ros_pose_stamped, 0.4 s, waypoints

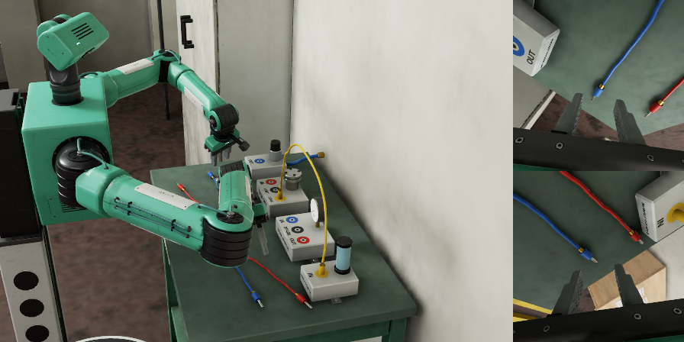R 483 -279 113, 14 -49 -86, 92 -26 30, 42. L 501 274 111, 0 42 -91, -89 -41 -19, 42. Base. Camera 151 -1611 1103, 21 85 -48, 97 -25 0
right_pose: {position: {x: 0.4833, y: -0.2786, z: 0.1132}, orientation: {x: 0.789, y: 0.554, z: -0.086, w: 0.251}}
right_gripper: {position: 0.0424}
left_pose: {position: {x: 0.5009, y: 0.2738, z: 0.1111}, orientation: {x: -0.833, y: 0.509, z: 0.113, w: 0.183}}
left_gripper: {position: 0.0424}
base: {forward: 0.0000, left: 0.0000, turn_left: 0.000}

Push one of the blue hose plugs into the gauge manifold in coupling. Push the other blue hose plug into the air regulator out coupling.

right_pose: {position: {x: 0.4665, y: -0.2832, z: 0.0917}, orientation: {x: 0.645, y: 0.685, z: -0.210, w: 0.264}}
left_pose: {position: {x: 0.4846, y: 0.3143, z: 0.0887}, orientation: {x: -0.732, y: 0.597, z: 0.245, w: 0.218}}
base: {forward: -0.0002, left: 0.0001, turn_left: 0.000}
